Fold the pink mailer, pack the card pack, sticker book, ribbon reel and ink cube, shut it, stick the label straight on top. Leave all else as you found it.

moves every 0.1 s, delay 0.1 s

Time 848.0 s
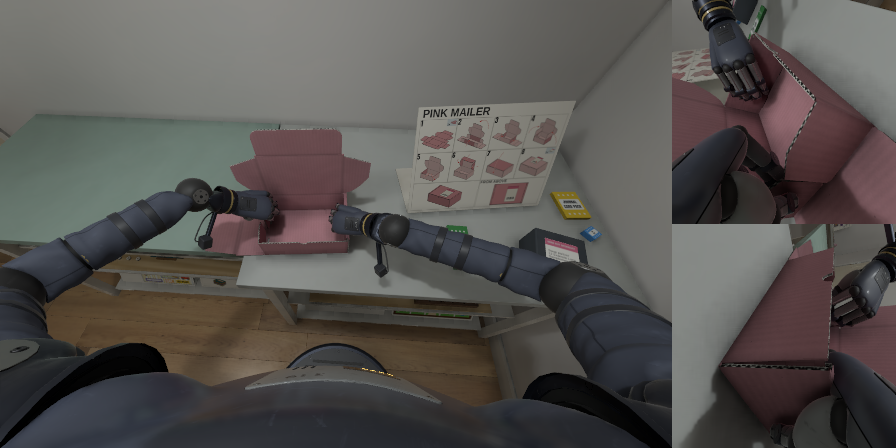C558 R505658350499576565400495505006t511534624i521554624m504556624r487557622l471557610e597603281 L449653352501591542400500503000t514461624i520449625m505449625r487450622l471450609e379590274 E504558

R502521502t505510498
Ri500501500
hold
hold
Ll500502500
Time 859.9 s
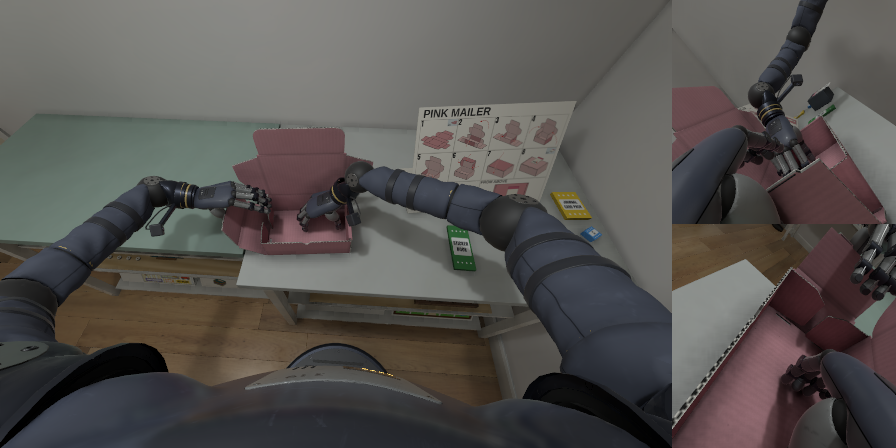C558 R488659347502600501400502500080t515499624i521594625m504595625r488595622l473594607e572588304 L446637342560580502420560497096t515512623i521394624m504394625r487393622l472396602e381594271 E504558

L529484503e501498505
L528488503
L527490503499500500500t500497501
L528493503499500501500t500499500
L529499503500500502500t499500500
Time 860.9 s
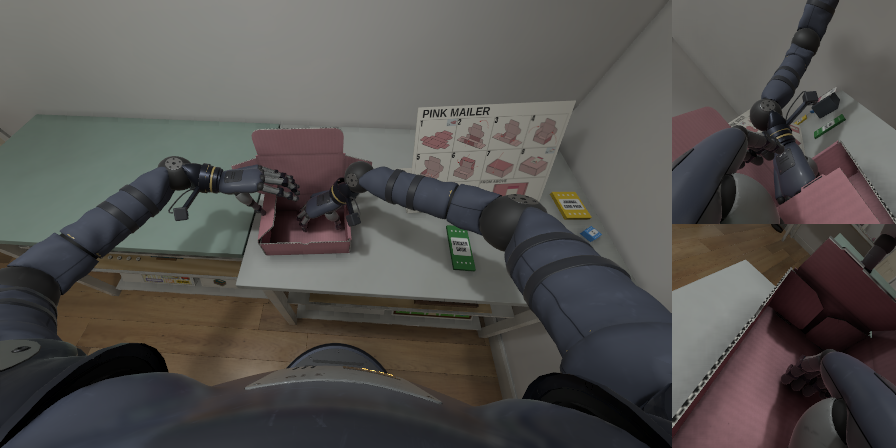C558 R488660346502600501400502499081t515499624i521594625m504595626r488595622l473594607e571588304 L461625343557582502418557497095t515508624i521400625m504397625r487396622l472398603e381592275 E504558

L450498500i500512500m500512500r500511500l501509504
L450503501t500492499i500510500m500512500r500512500l501509503
L449502504t500491499i500510500m500512500r500512500l500510502
L449500507499500498500t500489500i500505500m500511500r500512500l500509501
Rm499510500 L455507506t500496500i500504500m500505500r500505500l500504500e499497504
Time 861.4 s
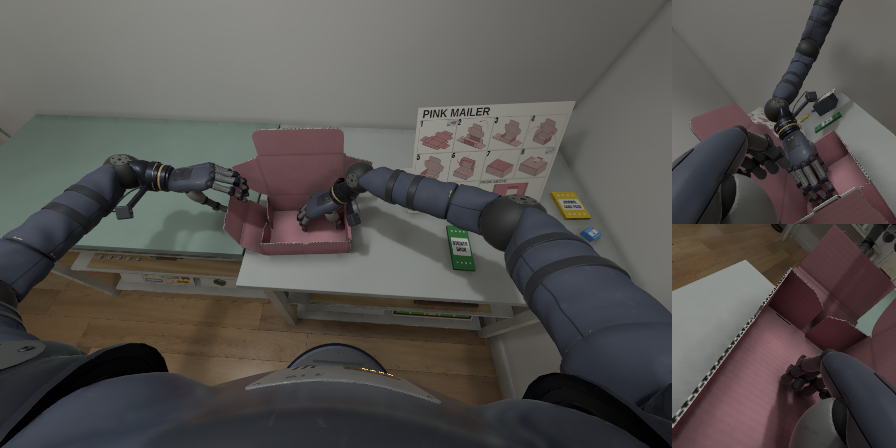C558 R488660347502600501400502499080t515499624i521594625m504595626r488595622l473594607e571588304 L434624343558581502419558497056t515490624i521420626m504418625r487417622l473415609e375586269 E504558

L463516503500500498500t500497500m500503500r500504500l500504500e501500505
L478513502t500497500
Rm498509501 L492506501t500496500i500503500m500502500
L499502501t500498500i500500499m500501500
Li500499500
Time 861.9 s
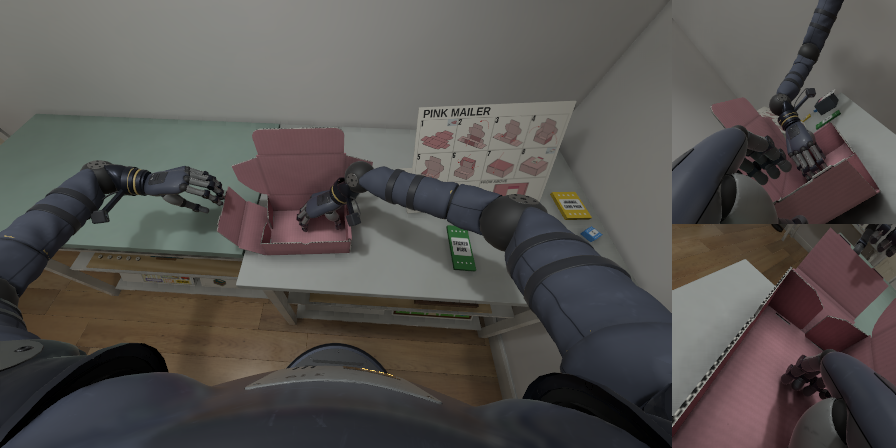C558 R488659347502600501400502500080t515499624i521594625m504595625r488595622l473594607e572588304 L421627343561580502421561497045t515484625i521424626m504423625r488422622l473420609e375586270 E504558

hold
hold
L500502503
hold
hold
hold
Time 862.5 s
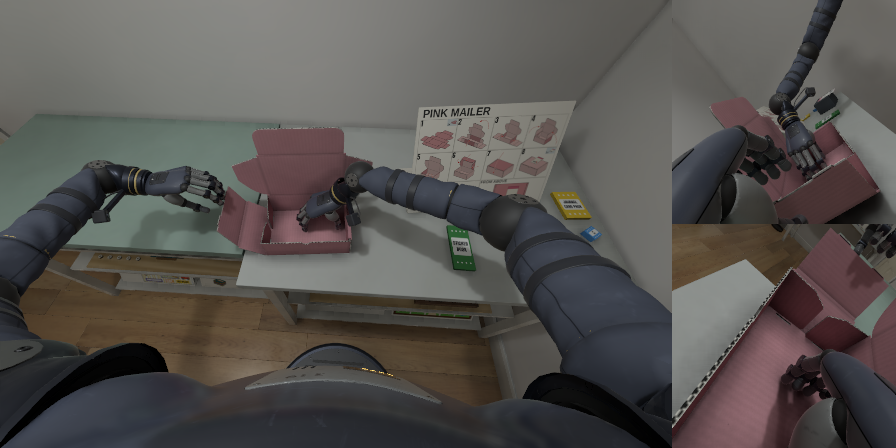C558 R488659347502600501400502500080t515499624i521594625m504595625r488595622l473594607e571588304 L421628343560580502420560497046t515484624i521423626m504423625r488422622l473420609e375586271 E504558

L492512502
L486522502500501500500
L484526502
L485526502
L494527501499501499500
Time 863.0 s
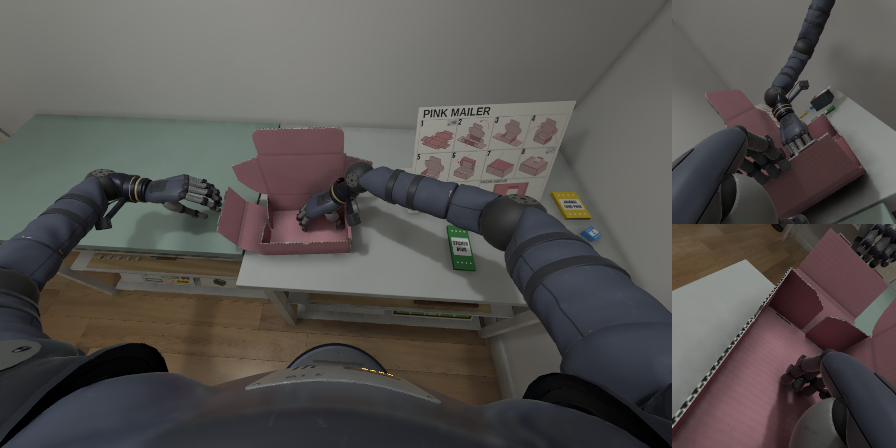C558 R488659346502600501400502500080t515499624i521594625m504595625r488595622l473594607e571588304 L416636344560580502420561498046t515484624i521423626m504423625r488422622l473420609e378589273 E504558

L505527501499501498500
L510527502500500498500
L512524502500500498500
Rm499508502 L518507503500500494500
L526490503500500491500
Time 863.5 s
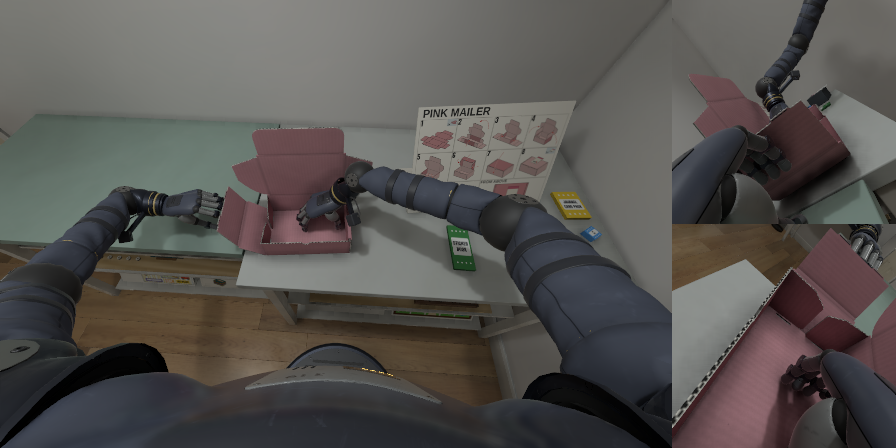C558 R488659347502600501400502500080t515499624i521594625m504595625r488595622l473594607e571588304 L420648343564577501423564498046t515484624i521423626m504423625r488422622l473420609e386596278 E504558

L531485503500500491500e499504493
L534488502500500492500e500504494
Rm498509501 L535493502500500493500
L536497502500500494500
L534500503500500498500
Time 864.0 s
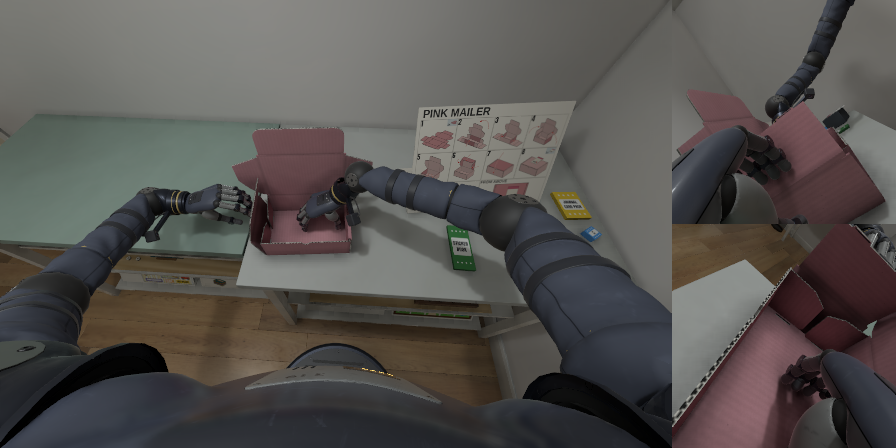C558 R488659347502600501400502500080t515499624i521594625m504594625r488595622l473594607e571588304 L439642344575566501434575498046t515484624i521423626m504423625r488422622l473420609e388599276 E504558

L530502503500499503500
L518502502
L506502501500500501500
Lm500498501
hold
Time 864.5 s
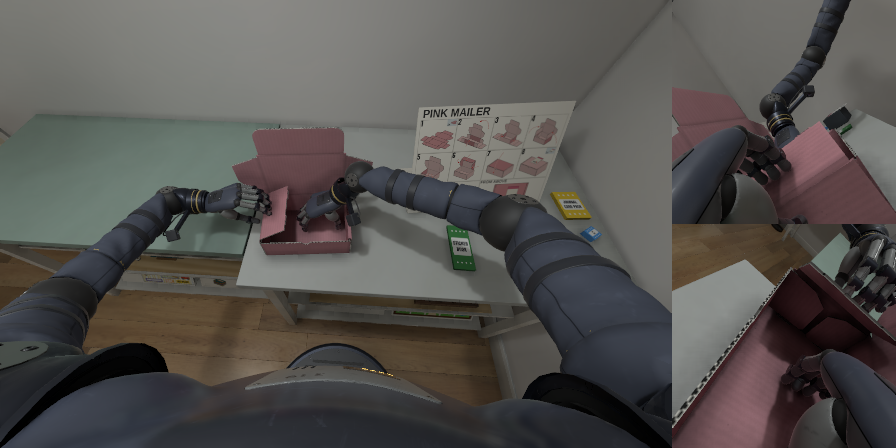C558 R488659347502600501400502500080t515499624i521594625m504594625r488595622l473594607e571588304 L449641344574568502432574498045t515484624i521423626m504424625r488422622l473420609e389602274 E504558

Lm500498501
L501502502499500501500m500497501
L506503504499500505500
L511504506500499510500
L511505506501498515500e490489501
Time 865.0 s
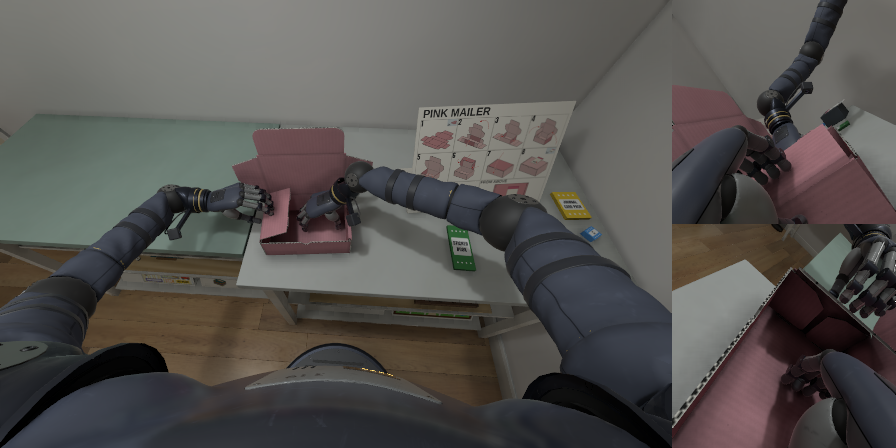C558 R488659347502600501400502500080t515499624i521594625m504594625r488595622l473594607e572588304 L451642345570571502429570498046t515484624i521423626m504422625r488422622l473420609e389602275 E504558

L507506505502498517500e488486500
L503506504503498515500e490488499
L502506503503498511500m501501500
L502506503502498509500
L502507503502498510500m500502500
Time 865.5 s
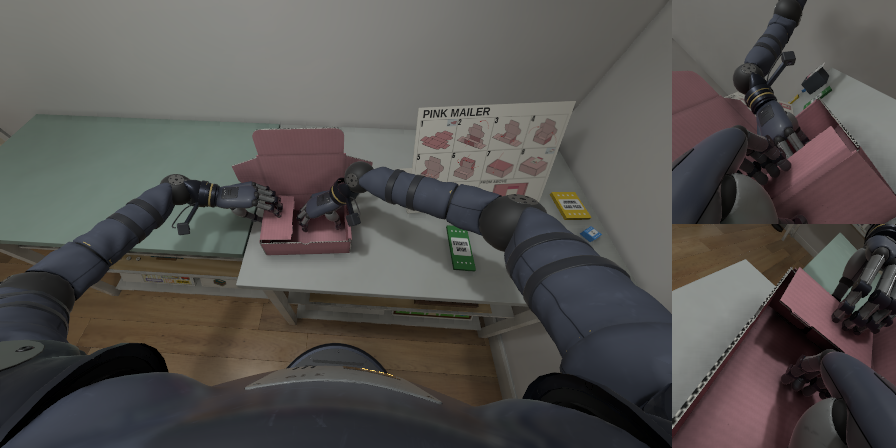C558 R488660347502600501400502500080t515499624i521594625m504595625r488595622l473594607e571588305 L453645346550586508414550497047t515484624i521422626m504421626r488422622l473420609e384596275 E504558

L502508504505497513500
L502510504507497514500t500496500r500504500l500503500
L500509503507497511500t500495500m500500499r500505500l500504500
L499506502506497508500t500495500r500505500l500504500
Rm499508501 L499505502506498507500t500495499i500504499m500502499l500504500
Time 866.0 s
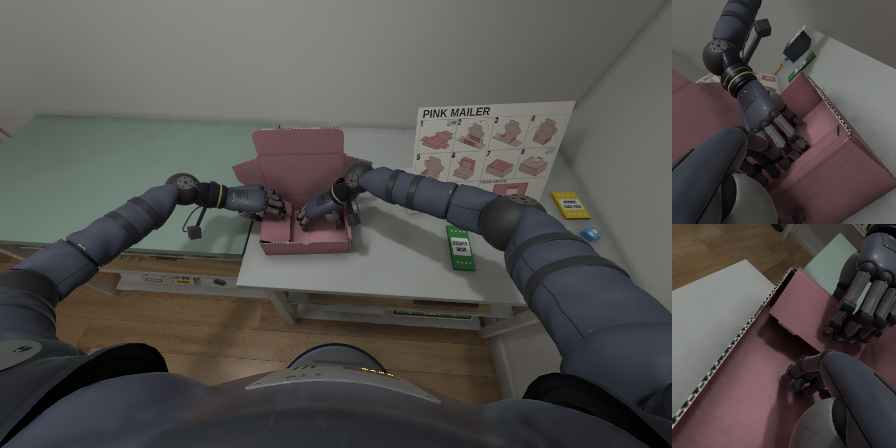C558 R488660347502600501400502500080t515499624i521594625m504595625r488595622l473594607e571588304 L453649348530594519405531497043t515480625i521422626m504422625r488426622l473423609e381593274 E504558

L499505502507498506500t500494499i500505499m500503500
L499505502507498505500m500503500r500501500l500502500
L499505502507498505500t500495499i500504500m500502500r500501500l500502500
L499505502507499505500i499504500m500502500r500502500
L499505501507499504500i499504500m500502500l500502500
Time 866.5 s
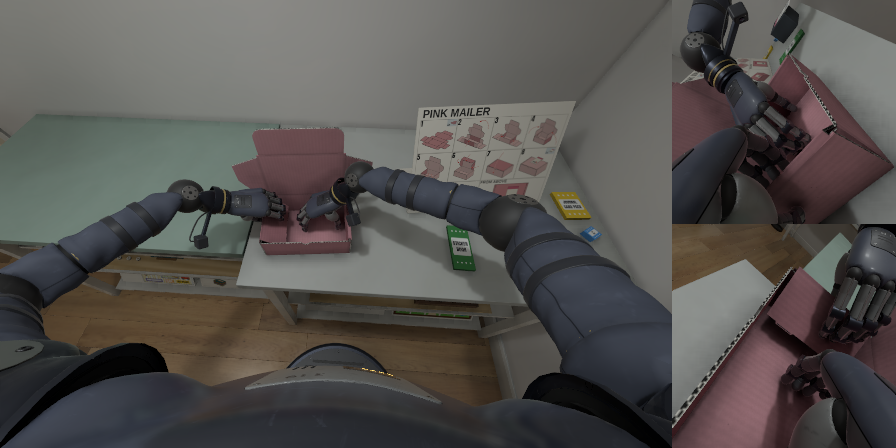C558 R488660347502600501400502500080t515499624i521594625m504595625r488595622l473594607e571588304 L453650348518593533402521497035t516476624i521425625m504426625r488429622l473427609e379591272 E504558

L498505501508498504500t500496500i500504500m500502500
L498505502508498503500t500495500i500505500m500502500r500501500
L498505501507499502500t500493499i500505499m500503500r500502500l500502500
L498505501507499502500t500492498i500506499m500503500r500503500l500503500e496496496
L499504501508499502500t501491498i500507499m500504500r500503500
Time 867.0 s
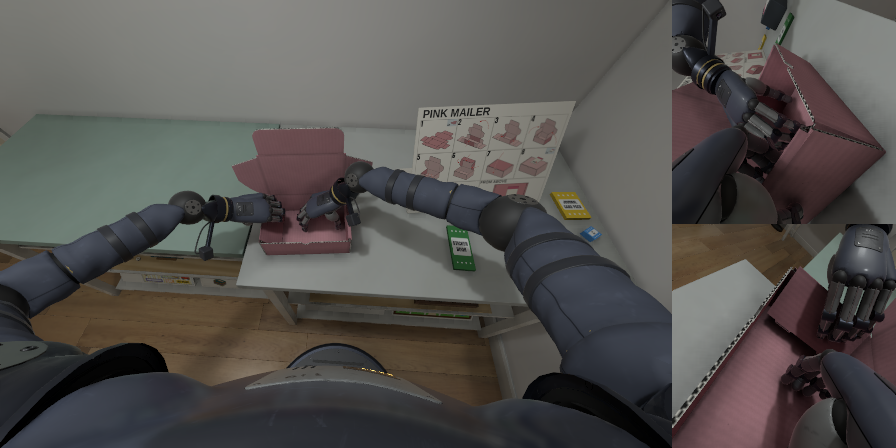C558 R488660347502600501400502500080t515499624i521594625m504595625r488595622l473594607e571588304 L452652348512588546401515497027t515471623i521429625m504429625r488432622l473429609e377590269 E504558

L499503502508499502500t501491498i500507499l500502500
L499503501508499502500t501491498i500507499m500503499r500502500l499502500
Rm498508501 L499504501508499501500t501490498i500507499m500503500r500502500l499502500
L499504502507499501500t501489497i499508498m500503499r500502500l500502500
L498504502506499501500t501488496i499509498m500503499r500502500l500502500
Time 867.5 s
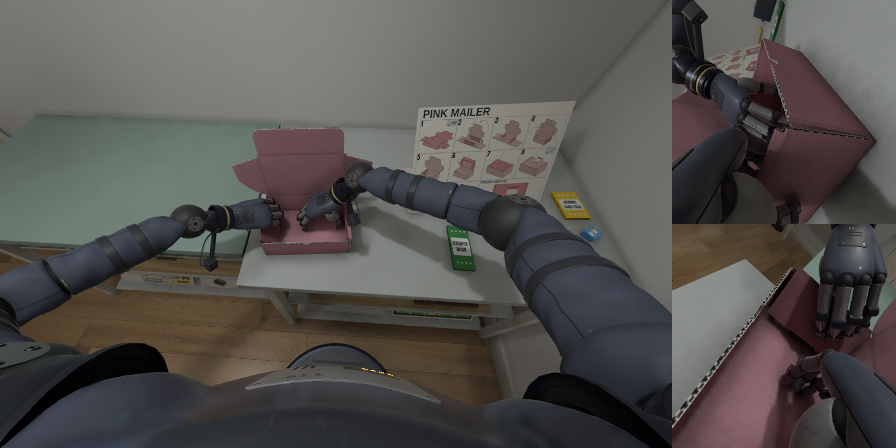C558 R488660347502600501400502500080t515499624i521594625m504595625r488595622l473594607e571588305 L451652348508579560401512497018t515467623i521433625m504434625r488436622l472433609e375589265 E504558

Rm499507501 L498504502506499501500t501487496i499510498m500504499r500502500l500502500
L498504503506499502500t502487496
L498504503504500501500t502486496i500511497m500504499
L499503503t503485495i500512497m500505498r500501500l500501500
Lt503484494i500513496m500506498l500502500
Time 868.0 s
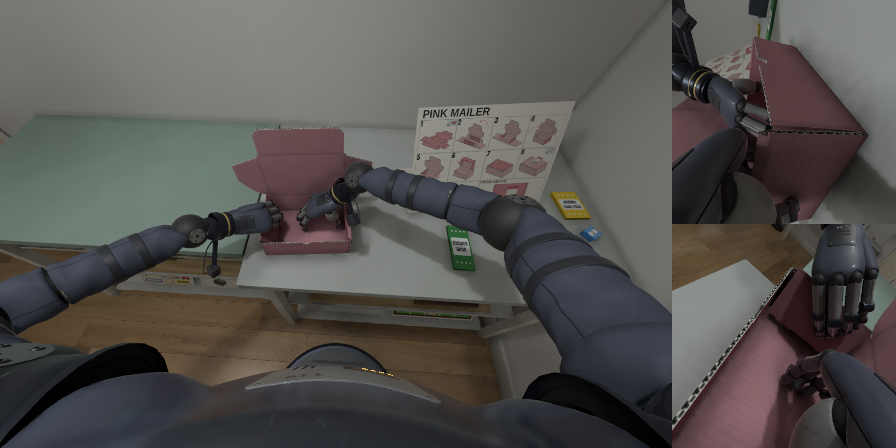C558 R488660347502600501400502500080t515499624i521594625m504595625r488595622l473594607e571588305 L451653348506574567401511497015t515465622i521434625m504435625r488437622l472435609e374589263 E504558

Rm499507502 Lt503483494i499514496r500502500
Lt503482494m500506498
Lt503481493i499514496m500507498
L499505503500499501500t503480493r500505498
L499512504499499504500t503484495i500512497m500505498
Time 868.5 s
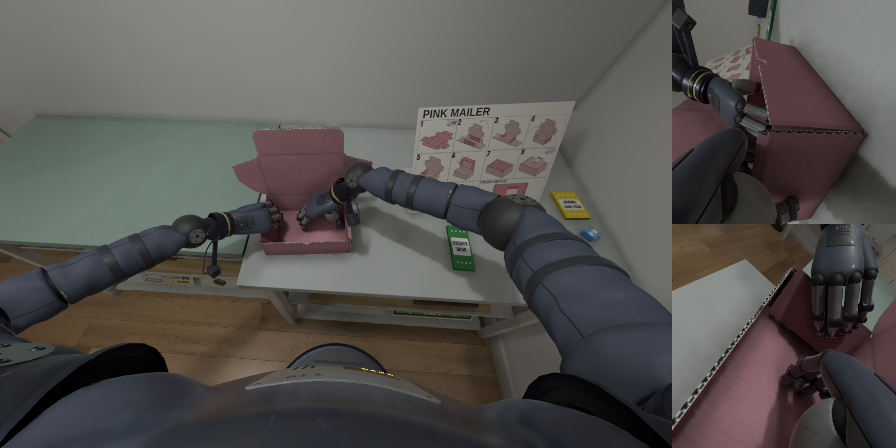C558 R488660347502600501400502500080t515499624i521594625m504594625r488595622l473594607e571588305 L451653348506574567401511497014t515464622i521435625m504436625r487438622l472437609e374589263 E504558

L500517504499500505500t503489497i500509498r500503499
L500516503t503492498i500505499m500502499
Lt504494498i500503499m501500500r500501500
Rm500507501 Lt504494499i500502500
Lt504495499
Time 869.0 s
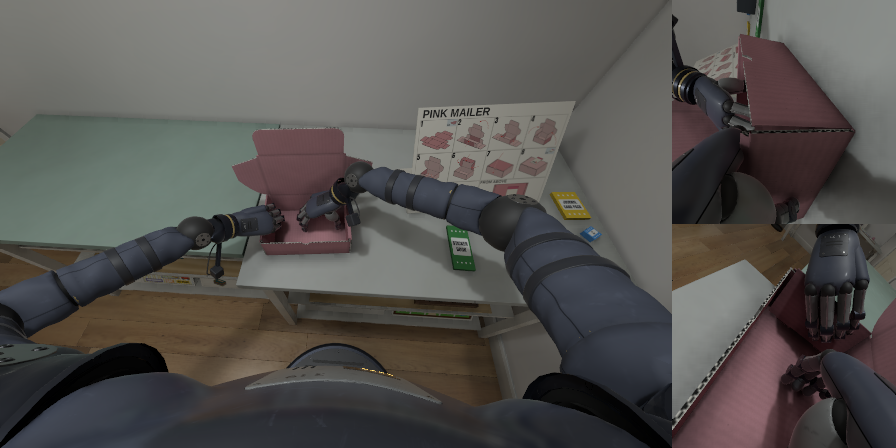C558 R488660347502600501400502500080t515499624i521594625m504595626r488595622l473594607e571588305 L451656349503574568400506497013t514466623i521437624m504438624r487440621l472437609e376592263 E504558

Lt504489497i499504499m500501500
Lt505478492i499511497m500504499r501502499
Lt506472488i499514495m500506498r501503499
Lr501504499
Lt506472488i500514495m500507498l500503500
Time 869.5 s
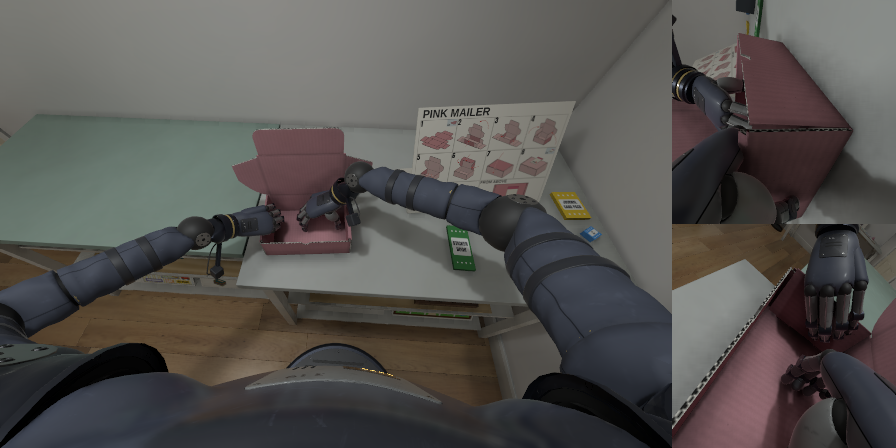C558 R488660347502600501400502500080t515499624i521594625m504595625r488595622l473594607e571588305 L451656349502574567400506497010t514464623i520439624m505439623r488440621l472437609e376592263 E504558

Rm499507501 L500502501499500500500t506473488
L500500501
L500499501m500507497r500504498
L500497501
L501496501
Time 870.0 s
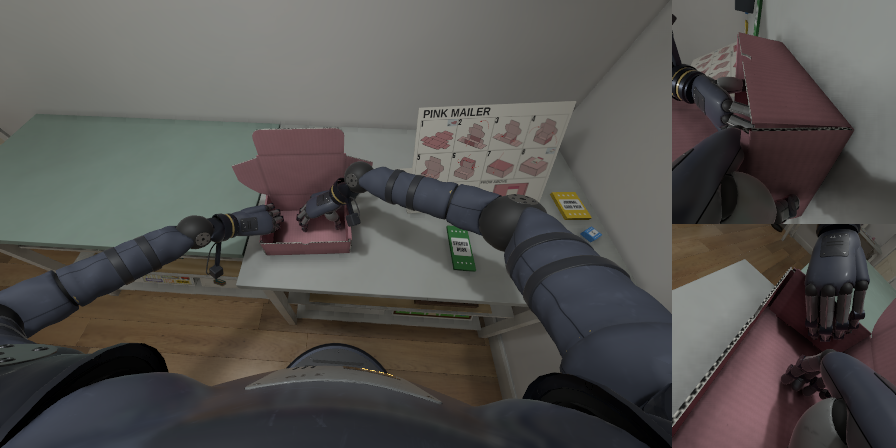C558 R488660346502600501400502500080t515499624i521594625m504594625r488595622l473594607e571588304 L450656348502575567400505497009t515463623i521439625m505439624r488440621l472440609e376592262 E504558

L501495501
Rm498507501
Lt505472487i499515495m500509497l500501500
hold
Rm498507502
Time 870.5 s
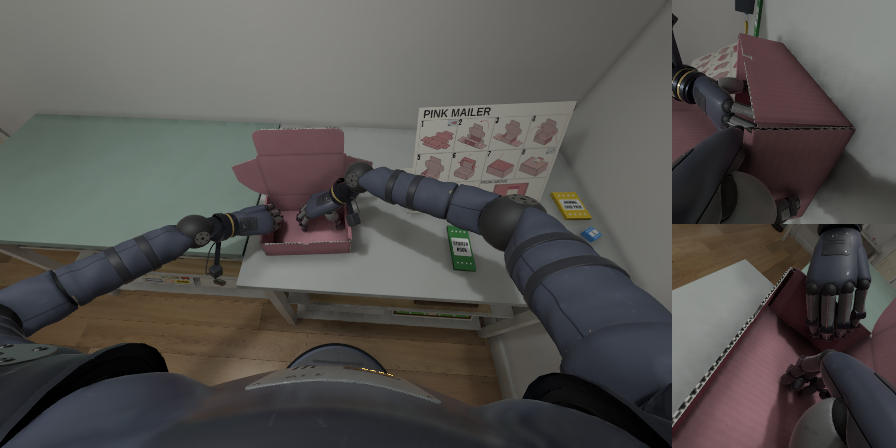C558 R488660346502600501400502499080t515499624i521594625m505594625r488595622l473594607e572588304 L451655348502575566400505497008t516463623i522440625m504440624r488440621l473440609e376592262 E504558

hold
Rm497507502
L500497502
Rm497508502 L500500502501500497500
L500502501
L500504501500500500500
L501506502499499502500m500508496r500503499l500502499
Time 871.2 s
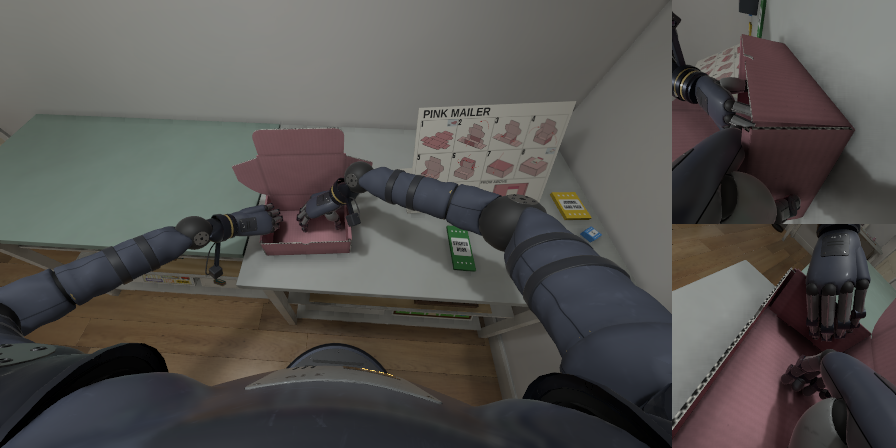C558 R488660347502600501400502499080t515499624i521594625m504594625r488595622l473594607e571588304 L451656349504574567400507497008t515463623i522441625m504441624r487441621l472441609e376591263 E504558

L501507502
L500508501
hold
Rm499508501 L500508502
hold
